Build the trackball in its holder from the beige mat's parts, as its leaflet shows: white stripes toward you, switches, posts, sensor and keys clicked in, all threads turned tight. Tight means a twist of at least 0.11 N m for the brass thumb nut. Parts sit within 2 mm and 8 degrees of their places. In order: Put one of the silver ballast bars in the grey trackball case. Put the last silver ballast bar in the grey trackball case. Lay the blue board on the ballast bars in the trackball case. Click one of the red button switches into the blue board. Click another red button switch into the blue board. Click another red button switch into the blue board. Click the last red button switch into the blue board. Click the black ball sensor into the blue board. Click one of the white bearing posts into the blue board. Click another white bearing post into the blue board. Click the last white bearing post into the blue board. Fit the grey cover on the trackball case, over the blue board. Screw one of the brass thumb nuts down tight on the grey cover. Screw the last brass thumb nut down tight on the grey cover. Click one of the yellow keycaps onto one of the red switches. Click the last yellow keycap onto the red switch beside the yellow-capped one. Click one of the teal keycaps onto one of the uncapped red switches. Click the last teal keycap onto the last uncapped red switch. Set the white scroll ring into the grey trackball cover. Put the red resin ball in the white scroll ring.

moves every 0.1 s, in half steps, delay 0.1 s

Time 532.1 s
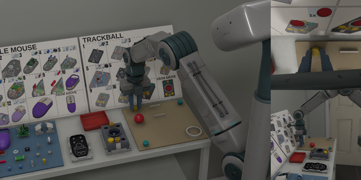C532 R498752616499600500594500533020e530652545

R501486499
R500472494500498500500
R497456476500486500500
R492452456499472499500
R487462433499458499500
R485480419500448500500
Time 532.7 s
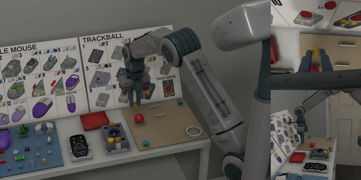C532 R497744611500600500591500542020e532646540

R484490412500444500500
R485490413500444500500
R485490413500446500500
R485490413500446500500
R484490412499446499500
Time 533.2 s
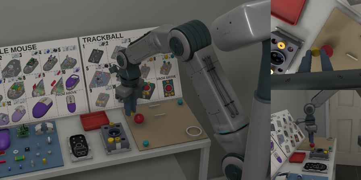C532 R493741590500600500561500579020e537635529

R482490413499444499500
R484492414499446499500
R486492420500450500500
R488500434500458500500
R492508450500468500500
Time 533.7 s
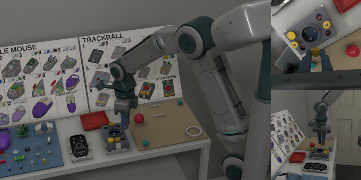C532 R489738567500600500517500599020e541628519

R495516472499482501500
R498516489
R499512499
hold
hold
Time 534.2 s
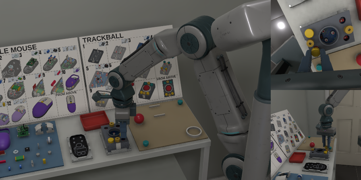C532 R487741560500600500502500600020e541628517

R501500501
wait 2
R500508500
R500516500
R501520501
R501518501
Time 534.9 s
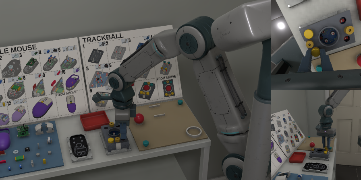C532 R487743561500600500502500600020e540628518

R500516500
R500514500
R500512500
hold
hold
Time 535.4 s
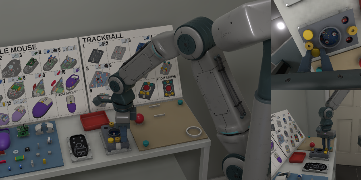C532 R487746561499600500502500600020e539629519

R500506500
R501502499499500499510
R501500499499500499506
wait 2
R500498500
R500486500
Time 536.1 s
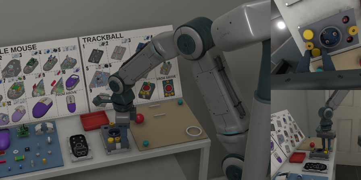C532 R488746560500600499502501600026e539629519

R504474502
R528468501
R557470502
R579482503
R583500505500500500505
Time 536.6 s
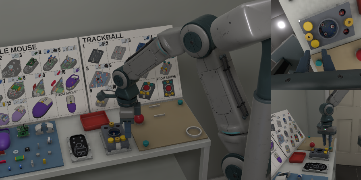C532 R493740561500600500502500600026e545626516

R565522503
R542534502
R520534501
R508524500
R500512500
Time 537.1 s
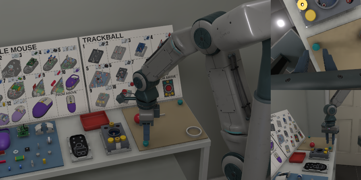C532 R507745561500600500502500600031e550624515

hold
hold
hold
R501512501
R501526501
R500530500
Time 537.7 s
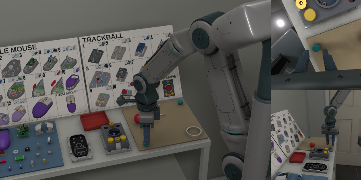C532 R507747561500600500502500600031e549625517

R500524500
R500514500
hold
hold
hold
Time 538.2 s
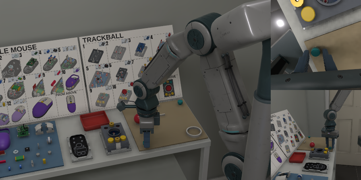C532 R507752561500600500502500600031e547627520

R500500500500500500470
hold
hold
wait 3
R500486500
R496470504500496500500
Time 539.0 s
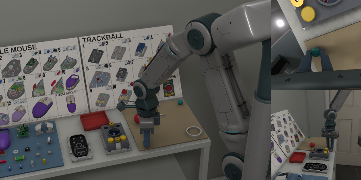C532 R507752561500600500502500600020e547627520

R480452516500486500500
R459448530500476500500
R440458544500464500500
R429476552500456500500
R424484557501454501500
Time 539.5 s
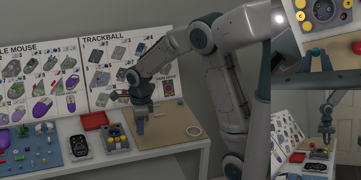C532 R500742567500600500486500599020e547626519

R427488554501458501500
R440494544501464501500
R453504535500472500500
R474512519500484500500
R490516507501494501500
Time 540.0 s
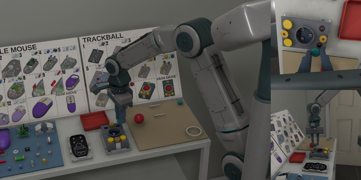C532 R483740579500600500453500588020e539635530

R499512501
hold
hold
hold
R500508500
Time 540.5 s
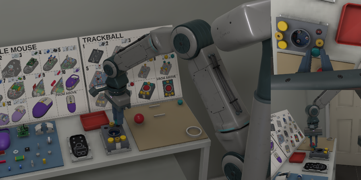C532 R482742580500600500450500587020e538636531

R500516500
R500520500
R500518500
R500516500
R500514500
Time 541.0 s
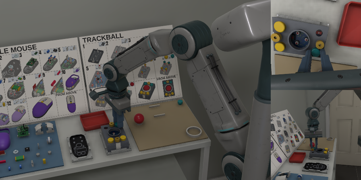C532 R482746580500600500450500587020e537637533

hold
hold
R500506500
R500502500499500499510
R501500499499500499506
hold
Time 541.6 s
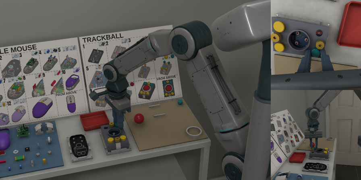C532 R482746580500600500450500587030e537637533

hold
R501496501
R500486503
R503474503
R521466516500506500500
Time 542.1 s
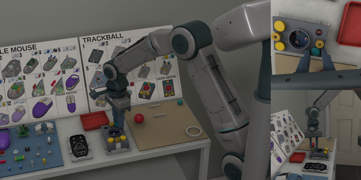C532 R482744581500600500450500587026e537637533

R544464533500512500500
R567476552500516500500
R580492560500520500500
R584502564500522500500e528498515
R584500564500522500504e526500517
